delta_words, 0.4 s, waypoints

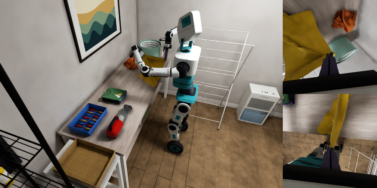R 260 852 1679, -9 97 -23, 39 25 89, 2. L 4 844 1764, 28 62 73, -73 -36 58, 2. Base. Camera 1111, 0 62 78, 100 0 0

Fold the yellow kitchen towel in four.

R right 7 down 6 away 11 tipaway 2 tipright 1 close 2 L right 2 down 5 away 14 ccw 1 close 2 B500500500
